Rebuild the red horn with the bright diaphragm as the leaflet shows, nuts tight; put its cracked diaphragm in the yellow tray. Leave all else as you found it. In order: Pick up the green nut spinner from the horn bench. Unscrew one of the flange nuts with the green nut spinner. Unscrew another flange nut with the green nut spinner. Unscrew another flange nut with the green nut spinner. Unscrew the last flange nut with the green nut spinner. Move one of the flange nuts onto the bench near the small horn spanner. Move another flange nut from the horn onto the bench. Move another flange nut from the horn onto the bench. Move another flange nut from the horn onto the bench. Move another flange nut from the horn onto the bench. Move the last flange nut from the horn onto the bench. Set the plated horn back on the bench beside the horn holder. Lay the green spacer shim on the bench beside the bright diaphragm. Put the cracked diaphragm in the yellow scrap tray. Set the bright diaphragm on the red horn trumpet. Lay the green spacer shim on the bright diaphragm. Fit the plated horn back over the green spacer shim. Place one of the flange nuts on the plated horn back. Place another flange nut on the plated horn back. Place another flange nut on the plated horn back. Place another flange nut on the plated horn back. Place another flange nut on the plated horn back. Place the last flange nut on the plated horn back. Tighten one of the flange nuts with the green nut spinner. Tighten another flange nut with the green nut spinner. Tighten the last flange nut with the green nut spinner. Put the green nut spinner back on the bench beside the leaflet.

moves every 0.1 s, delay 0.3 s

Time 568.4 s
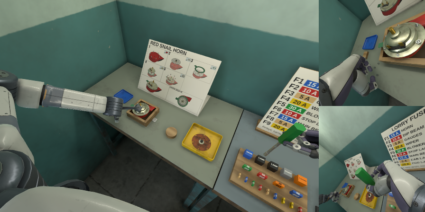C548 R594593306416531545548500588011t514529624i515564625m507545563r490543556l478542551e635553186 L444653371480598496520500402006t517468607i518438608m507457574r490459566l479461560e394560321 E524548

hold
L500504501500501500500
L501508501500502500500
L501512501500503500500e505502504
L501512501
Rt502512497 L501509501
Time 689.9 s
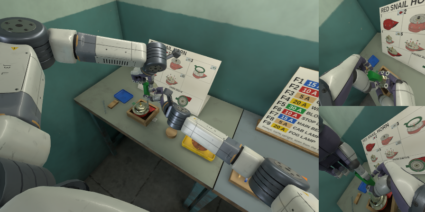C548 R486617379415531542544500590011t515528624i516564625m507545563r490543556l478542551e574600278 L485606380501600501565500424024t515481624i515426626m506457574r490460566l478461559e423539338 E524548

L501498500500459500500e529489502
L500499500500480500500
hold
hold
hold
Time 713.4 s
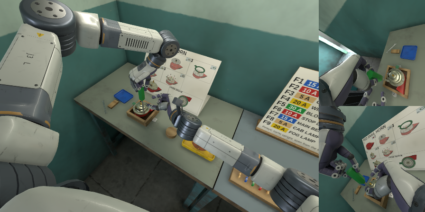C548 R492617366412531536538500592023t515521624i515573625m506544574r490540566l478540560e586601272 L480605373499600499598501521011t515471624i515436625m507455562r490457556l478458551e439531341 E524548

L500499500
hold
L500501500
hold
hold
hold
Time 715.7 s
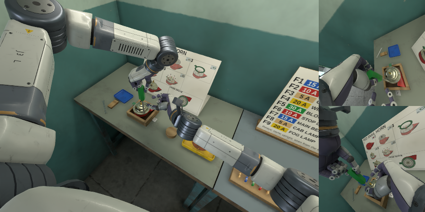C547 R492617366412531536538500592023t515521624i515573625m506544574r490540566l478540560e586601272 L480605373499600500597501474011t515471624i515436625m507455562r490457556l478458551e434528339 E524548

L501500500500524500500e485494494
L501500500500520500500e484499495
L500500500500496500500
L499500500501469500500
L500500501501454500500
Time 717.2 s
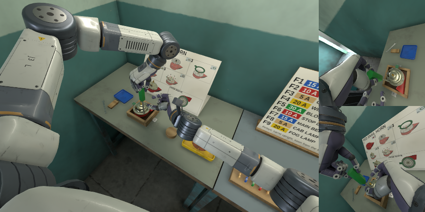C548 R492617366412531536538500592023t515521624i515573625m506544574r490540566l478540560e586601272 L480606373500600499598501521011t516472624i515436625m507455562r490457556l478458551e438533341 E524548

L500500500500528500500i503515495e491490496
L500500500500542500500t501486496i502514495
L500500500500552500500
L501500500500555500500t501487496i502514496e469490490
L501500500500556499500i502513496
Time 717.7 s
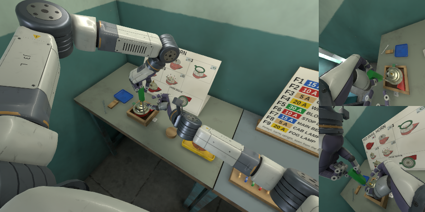C548 R492617366412531536538500592023t515521624i515573625m506544574r490540566l478540560e586601272 L480606373499600499600500493011t516472624i516436625m507455562r490457556l478458551e436532340 E524548

L501500499500556499500e452506484
L500501499500555499500
L500501499500554500500
L501501499500555500500e449518474
L501501499500555499500
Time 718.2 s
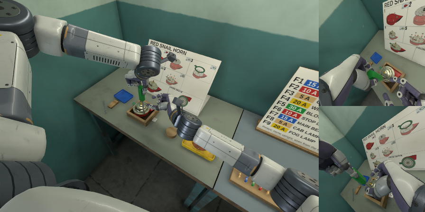C548 R492617366412531536538500592023t515521624i515573625m506544574r490540566l478540560e586601272 L480606373500600500549500413011t516472624i515436625m507455562r490457556l478458551e419529335 E524548

L500500500500552499500
L499500500500546499500
L500501500499542499500
L500501500499539499500
L500500501500537500500
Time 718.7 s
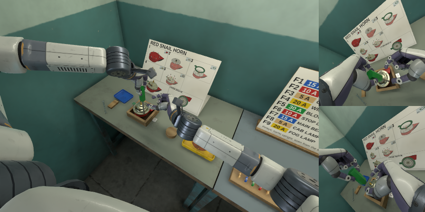C547 R492617366412531536538500592023t515521624i515573625m506544574r490540566l478540560e587601272 L481606373499600500458500409011t516472624i515436625m507455562r490457556l478458551e396537323 E524548

L499500501500536500500
R499500501 L499500500500536500500
R497500502 L500500500500537499500
R495500503 L501500499500539499500
R491500505 L500500499500544500500
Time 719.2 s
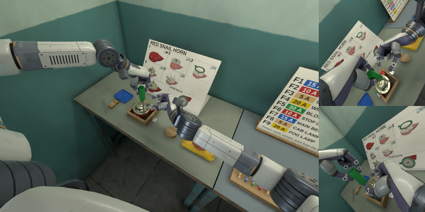C547 R492617366412531536538500592023t515521624i515573625m506544574r490540566l478540560e586601272 L481606373499600500411499455011t516472624i515436625m507455562r490457556l478458551e392540319 E524548

R486500508 L500500499500550500500e529503523
R483500510 L500500500500555500500
R483500510 L500500500500557500500
R486500508 L499500500500557500500e546501526
R490500505 L499500499500555500500t500488497
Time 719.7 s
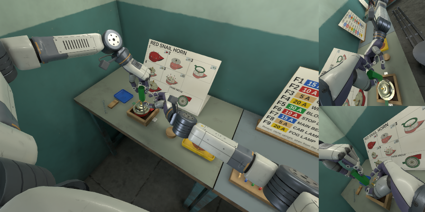C547 R487616369412531536538500592023t515521624i515573625m506544574r490540566l478540560e583601274 L481606372500600500405500530011t516472624i515436625m507455562r490457556l478458551e400542326 E524548

R494500503 L499500499500555501500
L499500500500556501500e545499516
L499500501500557501500
L499499501501555502500e533494508
R500500499 L499499501501540502500
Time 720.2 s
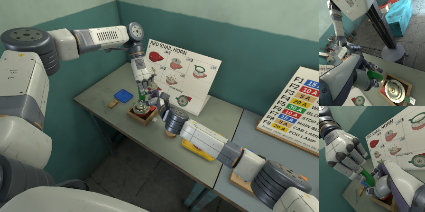C548 R481617372412531536538500592023t515521624i515573625m506544574r490540566l478540560e575601277 L480606372501600500473500596011t515472624i515436625m507455562r490457556l478458551e421544338 E524548

L499499501500519501500
L498500501500505501500
hold
hold
hold
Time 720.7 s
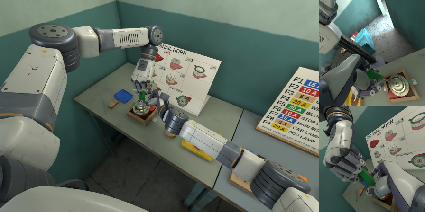C548 R481617372412531536538500592023t515521624i515573625m506544574r490540566l478540560e575601277 L480606372501600499538501592011t515472624i515436625m507455562r490457556l478458551e435543342 E524548

Rt500505500i499496500 Lt500492498i501508498
Lt500498500i500502500
Ri500495500 Lt500502500i500498500
Rt500504500i500495500 Lt500504500i500497500
Rt500504500i500495500 Lt500506500i500493500m500500501r500500501l500500501
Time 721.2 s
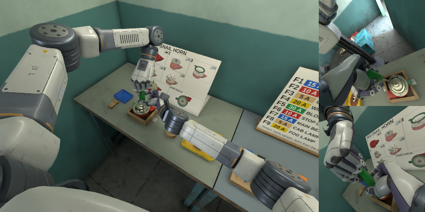C548 R481617372412531536538500592019t515523624i515571625m506544574r490540566l478540560e575601277 L480606372500600500538500592012t515472624i515436625m507455562r490457556l478458551e435543342 E524548

Ri500495500 Lt500507500i500492500m500501506r500501502
Rt500499500i500499500 Lt500504500r500502506l501502505
Rt500504499i501495499r500500499l500500499 Li500498500m499500506r500501504l500501503
Rt501510497i502490497m500500497r500500497l500500497 Lm499500506l501503504
Rt501513496i502488496l501500497 Lm500500505r500500502l501502503
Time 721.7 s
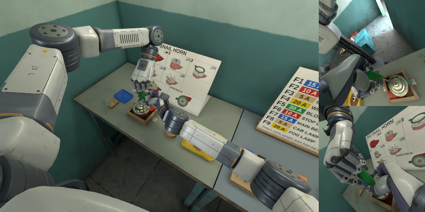C548 R481617372412531536538500592012t515527624i515566626m506544574r490540566l478540560e575601277 L480606372500600500538500592022t515479624i515427626m507456566r490458558l478458552e435543342 E524548

Rm500500497r500500497 Lm500500502
Rt501513497i501488497m500500497r500500497l501501498 Lm500500502r500500502
Rt501512497m500500497l501500498 L500500499500497500500r500500502l500499501
Rm500500497r500500497l500500498 L500500499500488500500
Rm500500497l500500498 L500500500500476500500r500500502l500499501e489500497
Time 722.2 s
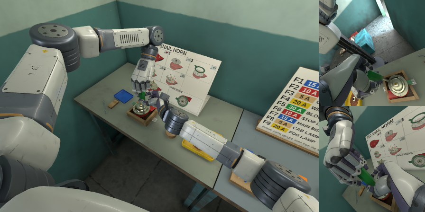C548 R481617372412531536538500592011t515528624i516564625m507544571r490540563l479540557e575601277 L480606372500600500538500592024t515480624i515426626m506456573r490459563l479462558e435543342 E524548

Rm500500497r500501497l500500498 L500500501500462500500r500501501l500500501
L500500501501451500500r500501501
Rm500500497r500501498l500501498 L500501500500446500500e463501489
R499500500 L500500500500445499500
L501499500500445499500
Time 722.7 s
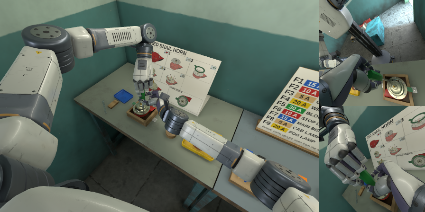C548 R481617372412531536538500592011t515528624i515564625m507544566r490541559l479540553e575601277 L480606372500600500498500600024t515480624i515426626m506457574r490459565l479461559e431544341 E524548

Ri502488496m500501499r500501499l500501499 L501499500501445499500e451499476
L500499500501445499500
L500499500501446499500e459493473
Rt502512497r499501499 L500500499500448499500
L501500500501451499500
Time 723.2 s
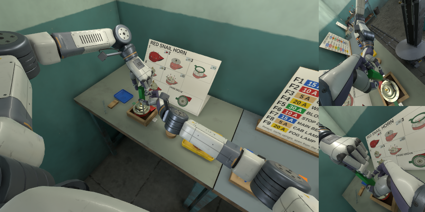C548 R481617372412531536538500592011t515528624i515564625m507545563r490542557l478541551e575601277 L480607373499600500416499554024t515480624i515426626m506457574r490460566l479461559e410544333 E524548

L501500500501456499500
L501499500500461500500
L500500499500464500500
L500500500500465500500
L501500500500465500500e498505499
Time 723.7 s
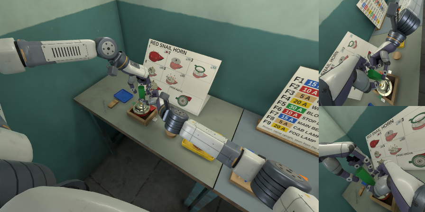C548 R481616372412531536538500592011t515528624i515564625m507545563r490543556l478542551e575601277 L480606373500600500404500472024t515480624i515426626m506457574r490460566l479461559e393541321 E524548

L500500501500464500500
L499500501500460500500
L500499501501457500500
L501499501501453500500
L500500501500449500500
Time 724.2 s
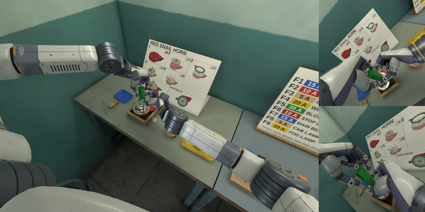C548 R481617372412531536538500592011t515528624i515564625m507545563r490543556l478542551e575601277 L480607373499600499439499421024t515480624i515426626m506457574r490460566l479461559e391542319 E524548

L500500501500446500500
L500500501500445501500
L500501500500444501500e548495527
L500500500500444501500
L500500499499444501500e545500519
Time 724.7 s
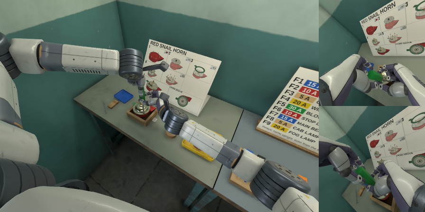C548 R481617372412531536538500592011t515528624i515564625m507545563r490543556l478542551e575601277 L480606373501600500521500402024t515480624i515426626m506457574r490460566l479461559e403541328 E524548

L500501498499445501500e543489514
L500501499499445501500e545477510
L500499500499445501500e539474505
L500498500500452500500e529484503
L500498500500472500500
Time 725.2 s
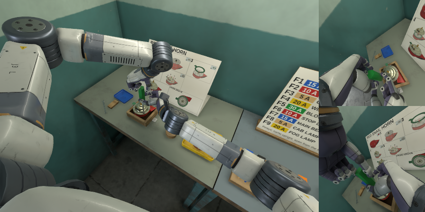C548 R481617372412531536538500592011t515528624i515564625m507545563r490543556l478542551e575601277 L480607373500600500593500464024t515480624i515426626m506457574r490460566l479461559e426539339 E524548

hold
hold
hold
hold
hold
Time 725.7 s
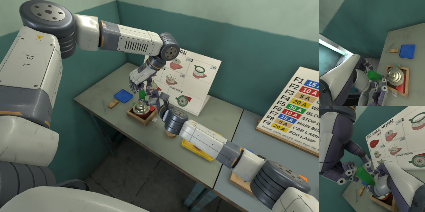C548 R481617372412531536538500592011t515528624i515564625m507545563r490543556l478542551e575601277 L480606373500600500599500517024t515480624i515426626m506457574r490460566l479461559e438532341 E524548

Lt500499500i500502500
Rt501506499i501495499 Lt500495500i500506500
Rt500499500i500501500
Rt500498500i500502500 Lt500496500i500506500
Rt500496500i500504500 Lt500496500i500506500
Rt500494500i500506500m500499503r500499502l500499502 Lt500496500i500506500
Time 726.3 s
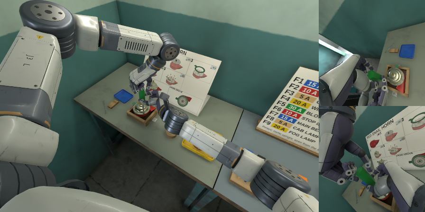C548 R481617372412531536538500592011t515528624i515564625m507545563r490543556l478542551e575601277 L480606373500600500599500517021t515479624i515428626m506457574r490460566l479461559e437532341 E524548

Ri500506500m500499506r500499504l501498503 Lt500496500i500506500
Rr501497505l501498506 Lt500498500i500504499
Rm499500506r500499506l500500504 Lt500493498i501508497m500500498r500500498l500499499
Rm499500506r500500504l500500503 Lt501488497i502512496m500500497r500500497l501500497
Rr500501503l500500502 Lt501487496i502512496m500500497l501499497
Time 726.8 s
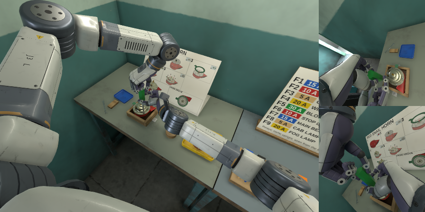C548 R481617372412531536538500592019t515523624i515570625m507544565r490542557l478541552e575601277 L480606373500600500599500517013t515474624i515435626m506457574r490460566l479461559e437532341 E524548

Rm500500502r500500502 L500500500t501486496i502513496m500500497r500500497
Rm500500501r500500502l500500501 Lm500500497r500500497l501500498
Rl501500501 Lt501487497m500500497l500500498
Rr500500501 Lm500500497r500500497l500500498
L500500500500506500500
